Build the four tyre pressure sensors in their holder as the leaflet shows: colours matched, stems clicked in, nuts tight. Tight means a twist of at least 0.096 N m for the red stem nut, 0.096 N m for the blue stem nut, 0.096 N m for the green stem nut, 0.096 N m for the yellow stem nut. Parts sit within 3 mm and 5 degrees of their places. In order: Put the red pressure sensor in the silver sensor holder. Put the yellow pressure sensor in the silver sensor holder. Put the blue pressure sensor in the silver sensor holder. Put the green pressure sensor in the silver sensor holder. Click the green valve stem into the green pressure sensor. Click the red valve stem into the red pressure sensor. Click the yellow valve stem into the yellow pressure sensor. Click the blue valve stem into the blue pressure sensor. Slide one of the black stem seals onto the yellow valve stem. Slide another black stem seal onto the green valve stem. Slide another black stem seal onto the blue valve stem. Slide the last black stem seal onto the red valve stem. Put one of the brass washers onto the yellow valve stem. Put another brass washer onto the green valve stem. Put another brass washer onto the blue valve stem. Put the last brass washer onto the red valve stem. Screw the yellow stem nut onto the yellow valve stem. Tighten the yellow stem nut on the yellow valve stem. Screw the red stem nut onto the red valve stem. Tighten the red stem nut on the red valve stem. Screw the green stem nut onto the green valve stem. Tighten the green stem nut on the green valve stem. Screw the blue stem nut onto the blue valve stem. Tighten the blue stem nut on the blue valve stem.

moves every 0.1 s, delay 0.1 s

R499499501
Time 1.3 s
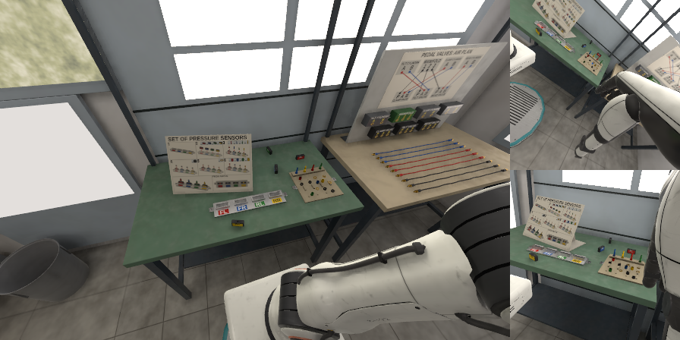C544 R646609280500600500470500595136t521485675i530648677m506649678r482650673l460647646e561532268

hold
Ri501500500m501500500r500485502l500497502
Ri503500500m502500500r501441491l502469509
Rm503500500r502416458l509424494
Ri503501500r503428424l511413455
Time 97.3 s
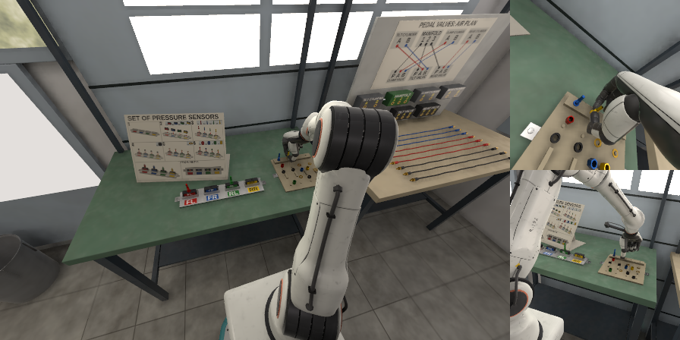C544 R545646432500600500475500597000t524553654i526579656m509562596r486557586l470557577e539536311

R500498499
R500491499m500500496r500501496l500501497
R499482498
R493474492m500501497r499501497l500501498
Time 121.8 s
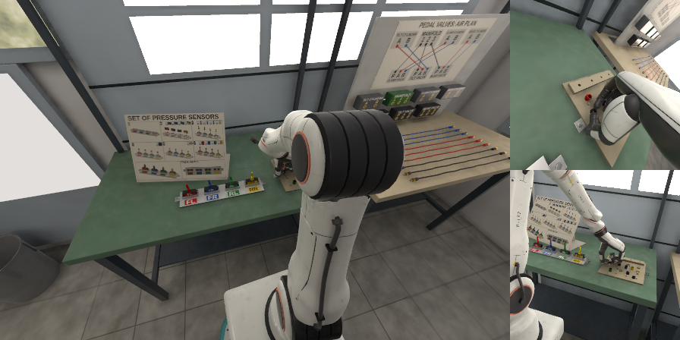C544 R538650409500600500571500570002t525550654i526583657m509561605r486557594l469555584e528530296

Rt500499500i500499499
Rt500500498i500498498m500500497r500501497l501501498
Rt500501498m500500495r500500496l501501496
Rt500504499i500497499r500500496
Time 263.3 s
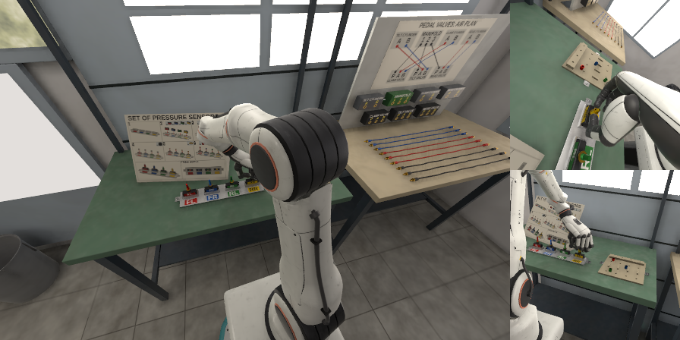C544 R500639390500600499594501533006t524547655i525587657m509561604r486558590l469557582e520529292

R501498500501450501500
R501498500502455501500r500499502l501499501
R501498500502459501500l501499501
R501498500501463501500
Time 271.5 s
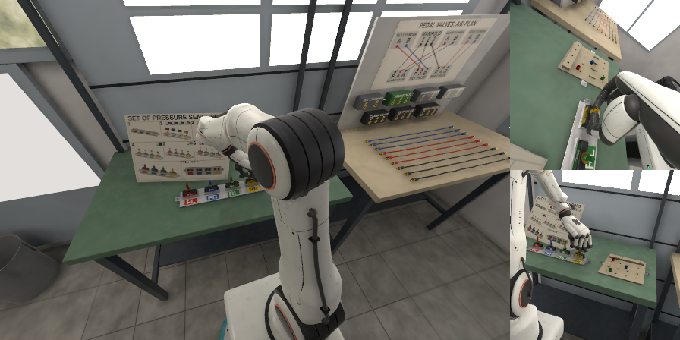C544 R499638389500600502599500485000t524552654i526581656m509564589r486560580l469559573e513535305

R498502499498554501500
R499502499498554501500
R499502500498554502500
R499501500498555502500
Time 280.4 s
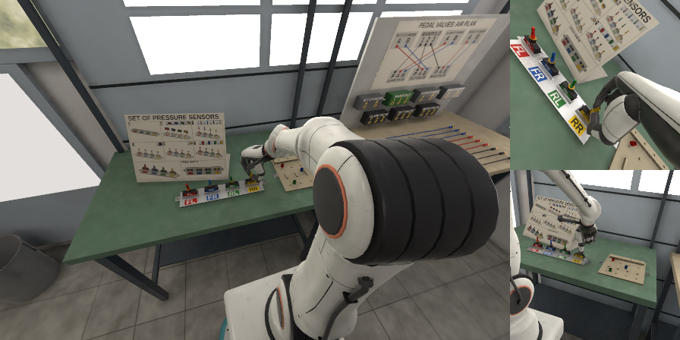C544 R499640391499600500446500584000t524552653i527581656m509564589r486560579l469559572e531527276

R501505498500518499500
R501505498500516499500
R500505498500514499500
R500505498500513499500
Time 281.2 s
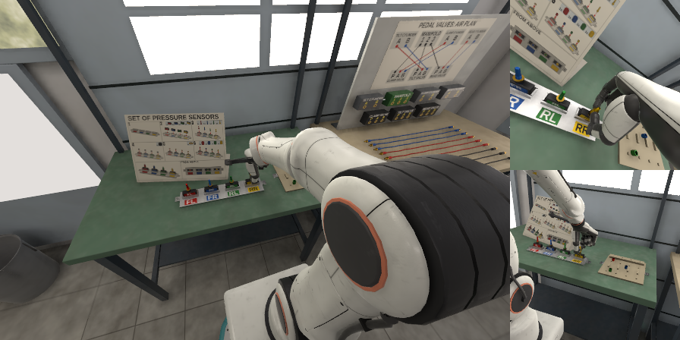C544 R499640391499600500491500600000t523552654i527581656m509564589r486560579l469559572e531527271

R501505498499518499500t505515494i502485492r500501500
R501505498499519499500
R500505498499519499500
R500505498499519499500
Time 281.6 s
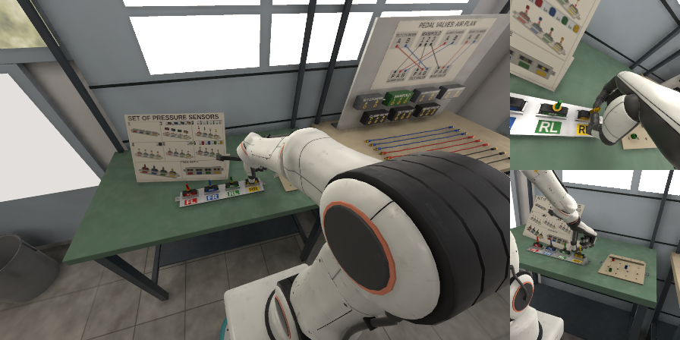C544 R500640391499600500518500598000t524552654i526581656m509564589r486561579l469559572e531527273

R500505498499519499500
R500505498499519499500
R500505498499519499500
R500505498499519499500
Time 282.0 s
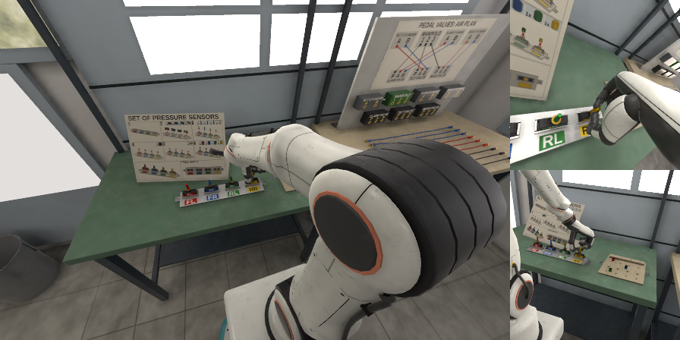C544 R500639390499600501545499589000t524552654i526581656m509564589r486561579l469559572e529527277

R500505498498519499500
R500505498498519500500
R500505498499519500500
R500506497499519499500
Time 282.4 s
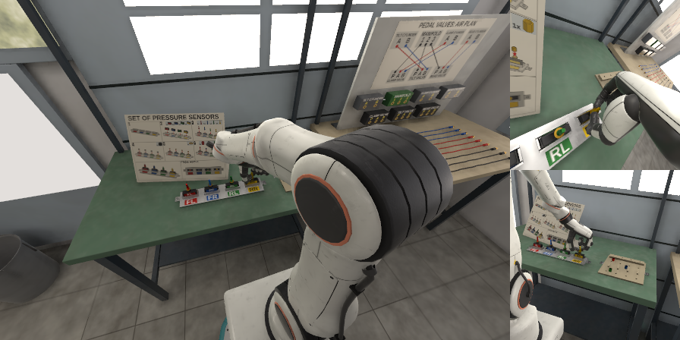C544 R500639390499600501568500573000t524552654i526581656m509564589r486561579l469559572e525527283

R500506498498519499500
R500506498498520500500
R500505498498520500500
R500506498498519500500
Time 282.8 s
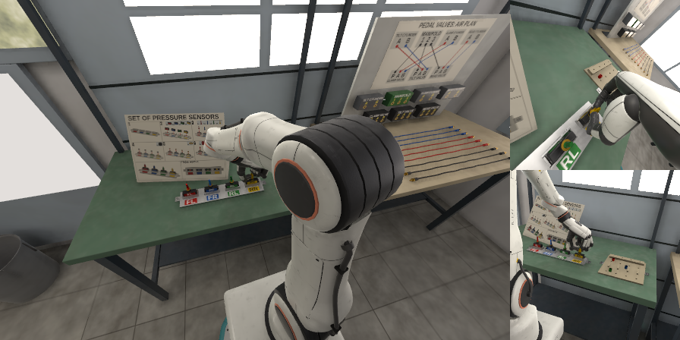C544 R500639390499600501586500551000t524552654i526581656m509564589r486561579l469559572e521529290

R500506498499516500500
R500506498499510500500
hold
hold
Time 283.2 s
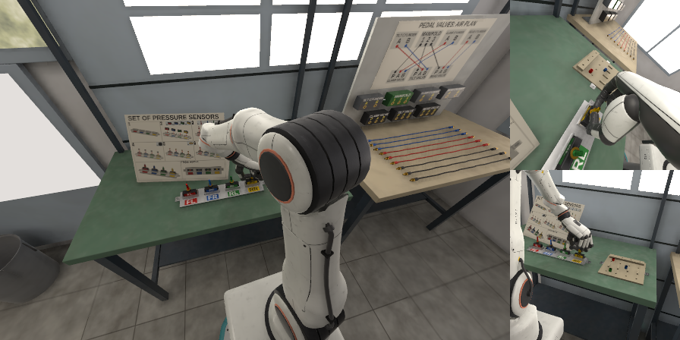C544 R499639390500600501594500534000t524552654i526581656m509564589r486561579l469559572e518530294

hold
hold
hold
R500502498499501500500
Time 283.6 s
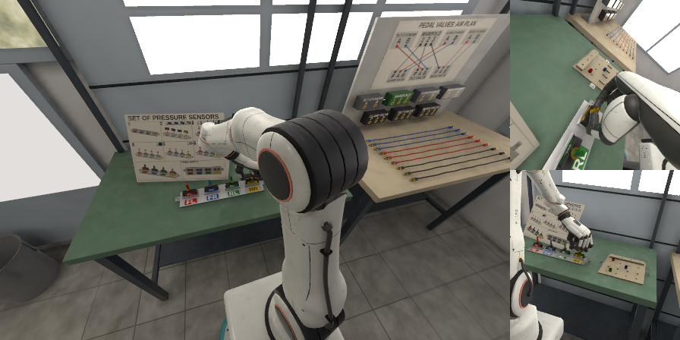C544 R499639390500600501594500534000t524552654i526581656m509564589r486561579l469559572e518530294

R500499498t503511496i502489495
R500499498499501500500t501504498i501496498
R500498499t500499500i500500499
Rt500498500i500501500
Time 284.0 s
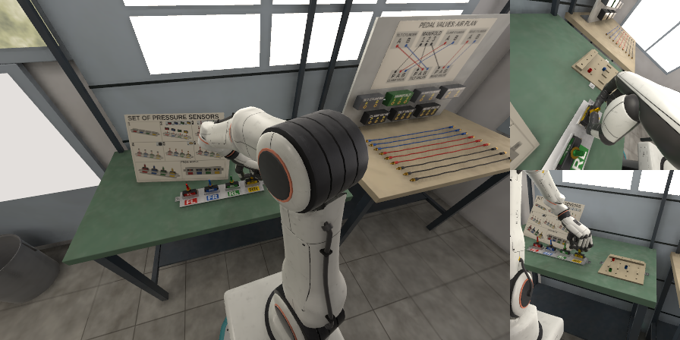C544 R499639389500600500595500533000t525551654i526581656m509564589r486561579l469559572e518530294

R501498499t500498500i500502500
Rt500498499i500502500
Rt500496500i499504500
Rt500497500
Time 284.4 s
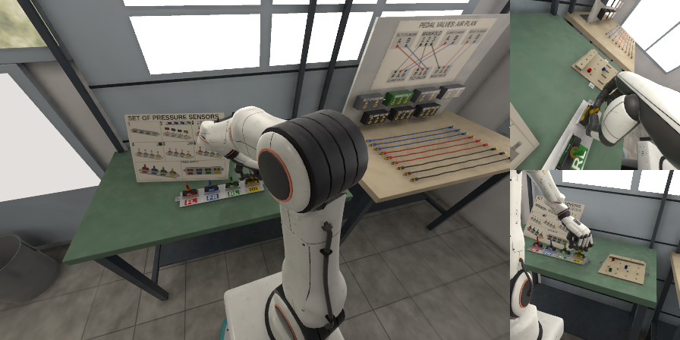C544 R499638389500600500595500532005t524548654i526584656m509564589r486561579l469559572e518530294

Rt500499500i499503500m500499504r500499502l500499502
Rt500499500i500502500m500499508r500495505l501497507
Rm500499508r500497508l501498505
Rm499500509r500499505l502497505
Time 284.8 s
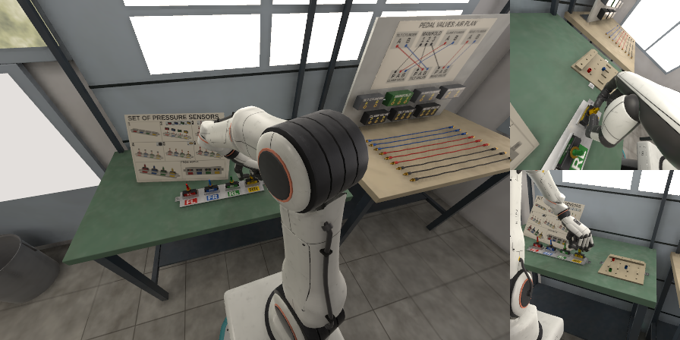C544 R499638389500600500595500532008t524546654i525588656m509563594r486558583l469557576e518530294

R501500501m499499508r500500503l501499506
Rm500498506r500500503
Rm500499504l500501504
Rr500500503l500500502
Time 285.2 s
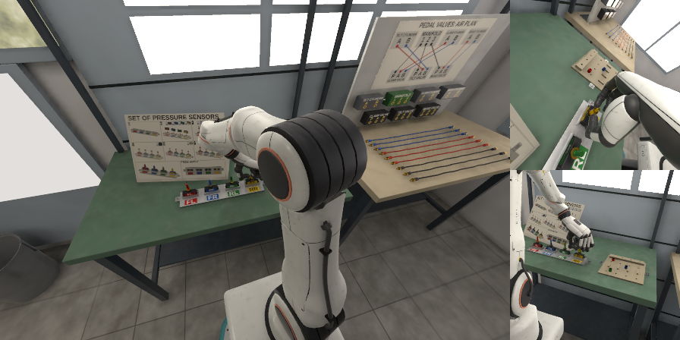C544 R499639390500600500595500532009t524545654i525588656m509561603r486557589l470555582e518530294

R500499499r500500503l501500502
Rr500500503
Rm500500501r500500503
hold
hold
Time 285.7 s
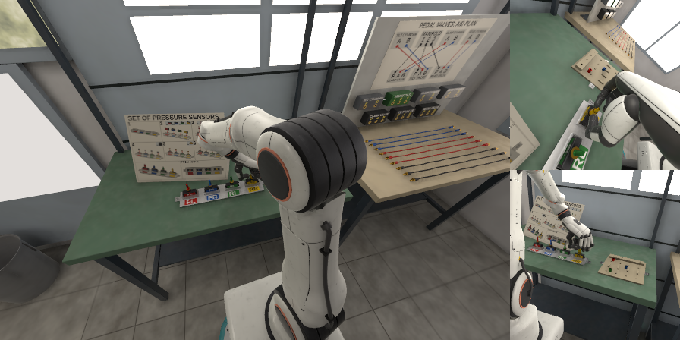C544 R499639389500600500595500532009t524545654i525588656m509561605r486557594l470556585e518530294

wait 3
R501490499
R502481500
R508473505500499500500
R516472511500497500500
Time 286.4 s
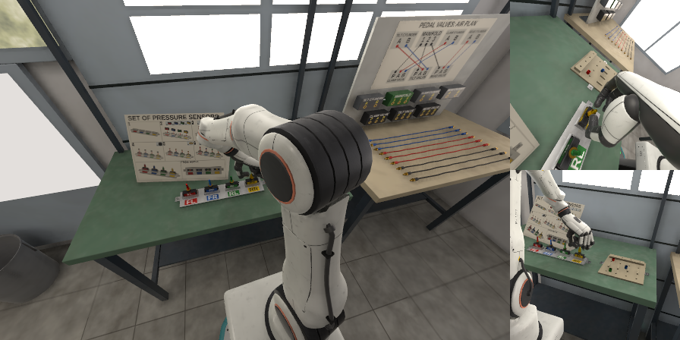C544 R500633390500600500595500533009t524545654i525588656m509561605r486557594l470556585e520529292

R527483520500496500500
R536497526500495500500
R539508529500494500500
R539514529501494500500
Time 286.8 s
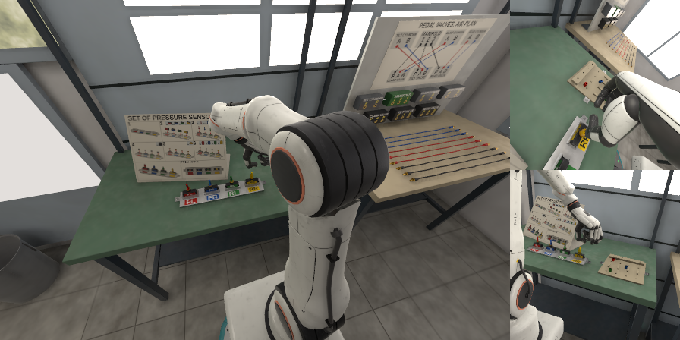C544 R512628399499600499592501539009t524545654i525588656m509561605r486557594l470556585e523529294

R537519528501495499500
R536520527502495499500
R534521525502495500500
R530521521502495500500
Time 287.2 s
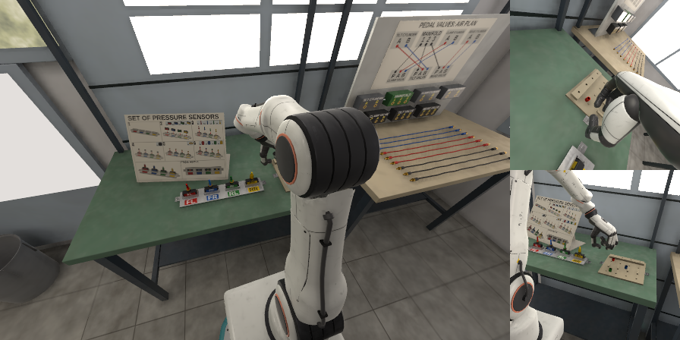C544 R528636412499600498588501547009t524545654i525588656m509561605r486557594l470556585e524532301

R523517516502496499500
R516511512502498499500
R509505506
R503502501
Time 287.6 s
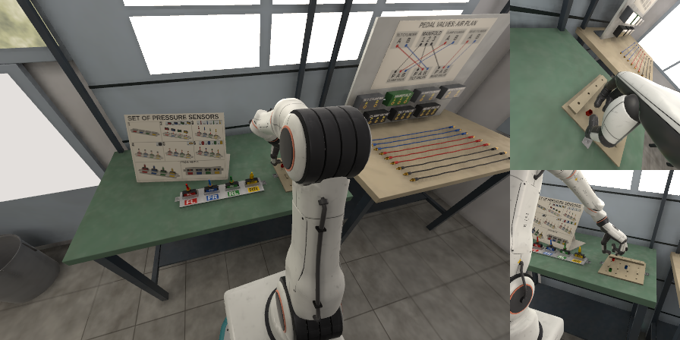C544 R537643418499600499586501551009t524545654i525588656m509561605r486557594l470556585e526533306

hold
hold
hold
hold
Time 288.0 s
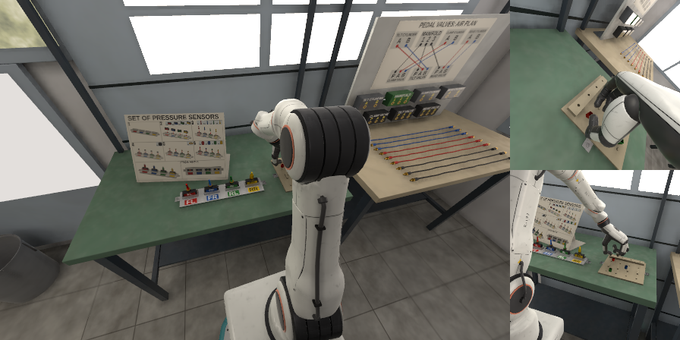C544 R537643419500600500586500551009t524545654i525588656m509561605r486557594l470556585e526533306

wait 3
R502507499
R503515499
R502517498
R500512498
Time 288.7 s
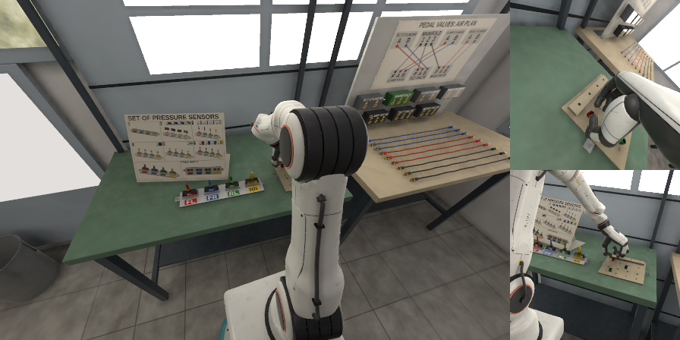C544 R538647419500600500586500551009t524545654i525588656m509561605r486557594l470556585e526534308

R500506499
hold
hold
Rt500502500i500497500
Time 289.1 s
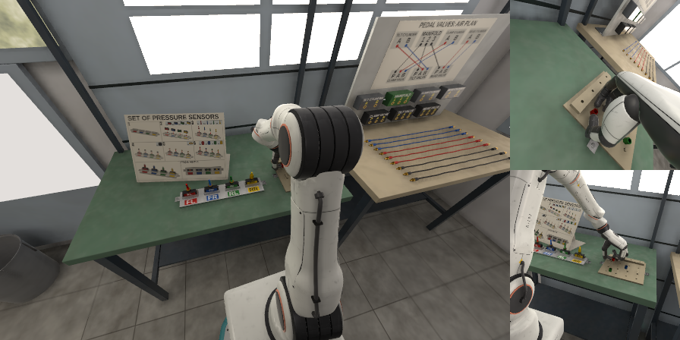C544 R538650418500600500586500551008t524545654i525588656m509561605r486557594l470556585e525534309

Rt500505500i500495500
hold
Ri500495500
Rt500502501i501495500
Ri501495500
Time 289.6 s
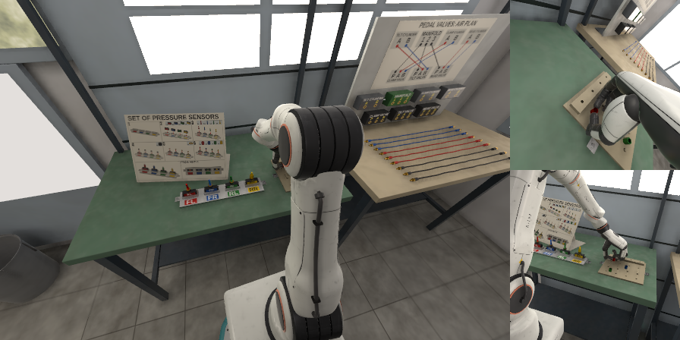C544 R538650419500600500586500551001t524550654i525583657m509561605r486557594l470556585e525534309

Rt500499500i500498499
Rt501503497i501496497m500501497r500500497l500500497
Rt501507496i501493496m500499495r500500496l501500496
Rt501508496i501493496m500500495r500500496
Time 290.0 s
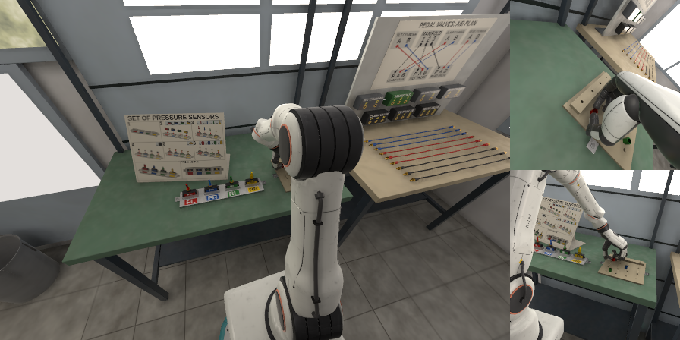C544 R538650419500600500586500551001t524550654i526581656m509562604r486557592l470556583e525534309

Rt501509497i501492497m500500495r500500496l501501496
Rm500500495r500500496
Rm500500496r500500496l501501496
Rm500500496r500501496l500501497
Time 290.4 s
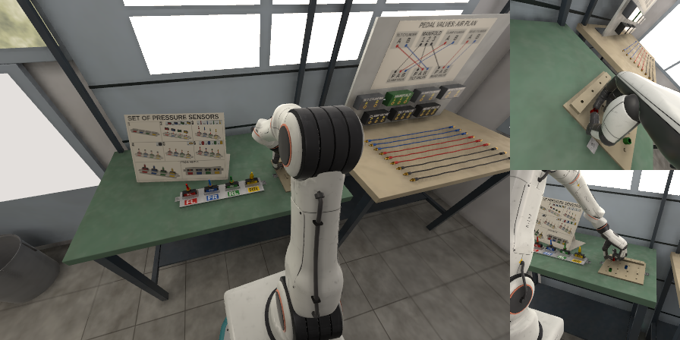C544 R538650418500600500586500551000t524551654i526581657m509561597r486557587l470557579e525534309

Rm500500496r500501496l500501497
R500498499m500500496r499501496l500501497
R500491499500499500500m500501496r499501497l500501497
R499481498500498500500
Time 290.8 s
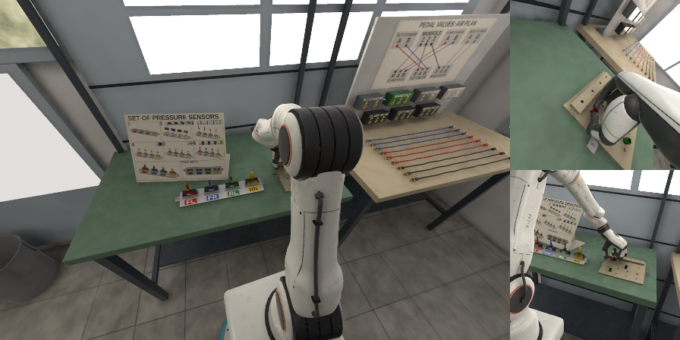C544 R538650418500600500586500551000t524551654i526581657m509562592r486558582l470558575e526534308

R491472495500495500500m500502498r500502498l500501498
R480467491500492500500
R469469486500490500500
R460473482500488500500r499502499
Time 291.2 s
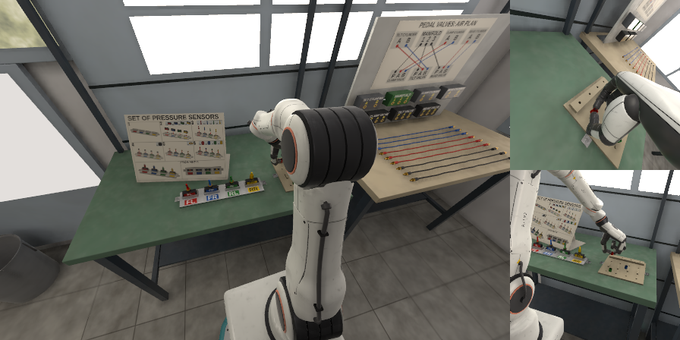C544 R532637416500600500581500559000t524551654i526581657m509564589r486560580l469559572e525530298

R456479479499488500500
R454483479499488501500
R453487479499488501500
R451489478499488501500
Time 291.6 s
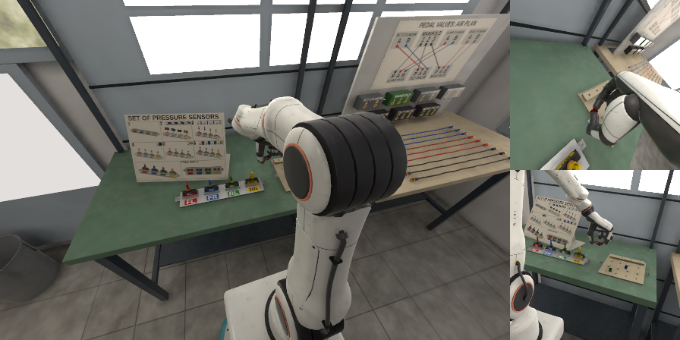C544 R512629408501600501569499572000t524551654i526581657m509564589r485561579l469559572e525528288

R451492478499488501500
R452494478499488501500
R452495478499488501500
R451497478499488502500
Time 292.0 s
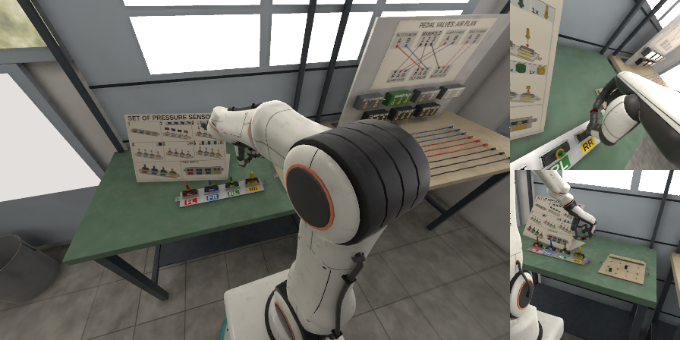C544 R491625398501600501555499583000t524551654i526581657m509564589r485561579l469559572e525527283

R451499478499488502500
R451500478499488501500
R451501478499487501500
R451503478499487501500
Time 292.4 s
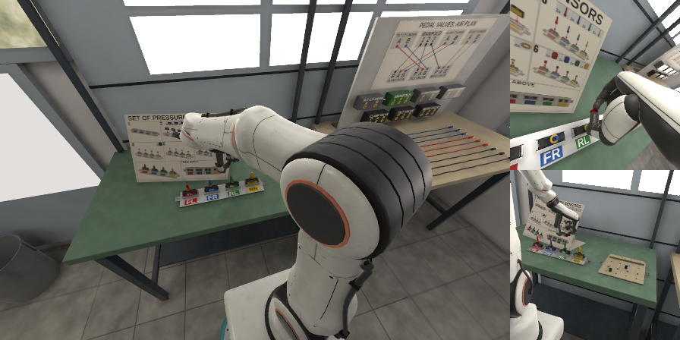C544 R469624389501600501539499592000t524551654i526581657m509564589r485561579l469559572e523527281

R452505479499488502500
R452506479499488502500
R454506480499488501500
R458507481499489501500
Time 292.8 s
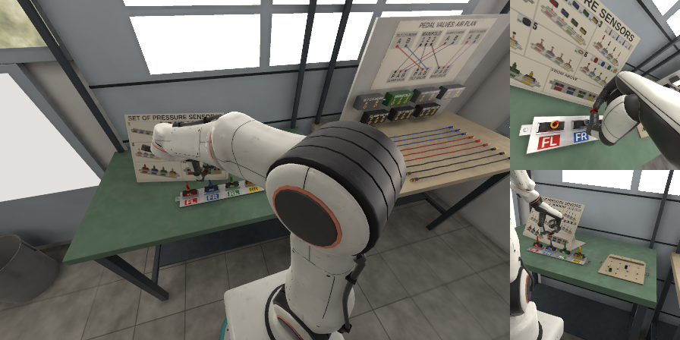C544 R448626380501600501521499598000t524551654i526581657m509564589r485561579l469559572e519528283

R466507485499492502500
R476505489499494502500
R488503494
R498501498500499501500
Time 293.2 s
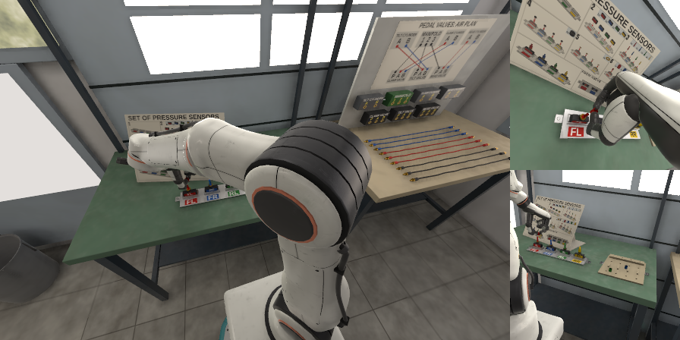C544 R435629374501600500510500599000t524551654i526581657m509564589r485561579l469559572e515529284

R501500500
hold
hold
hold
hold
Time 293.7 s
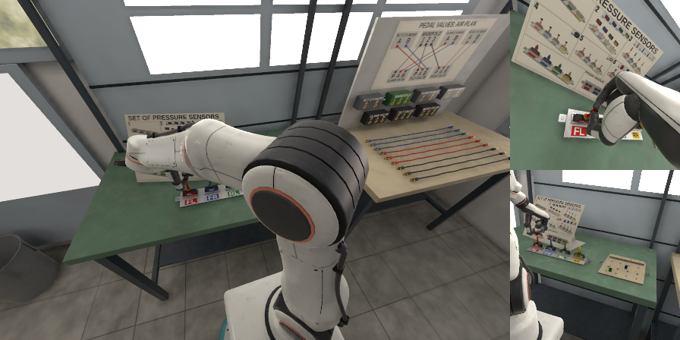C544 R435629374500600500510500599000t524551654i526581657m509564589r485561579l469559572e515529284

hold
R503506500
R503513500
R503516499
R502515499
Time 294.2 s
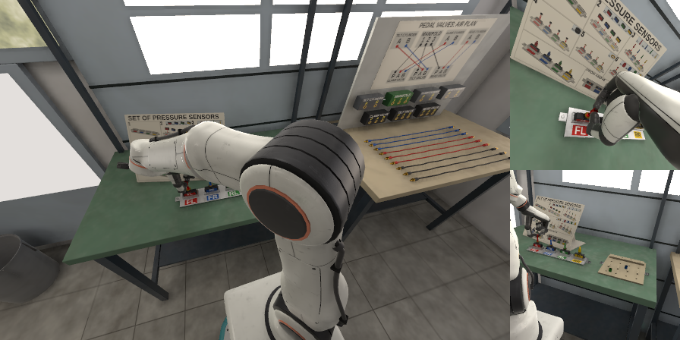C544 R435634374500600500510500599000t524551654i526581657m509564589r485561579l469559572e514529285

R501511500
R501509500
hold
R501501499
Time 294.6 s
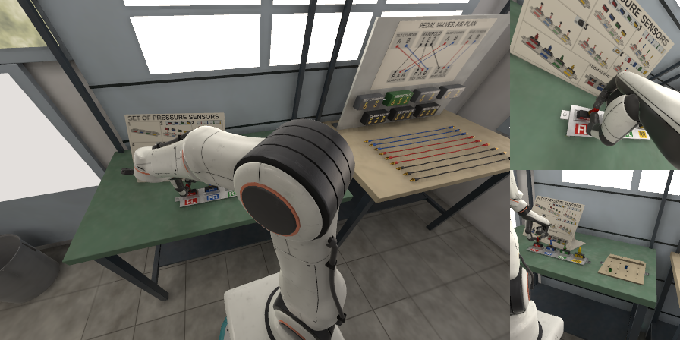C544 R435638374500600500510500599000t524551654i526581657m509564589r485561579l469559572e513529286

hold
hold
R501500499500508500500t502509496i502491495
R501501499500517500500i502490495
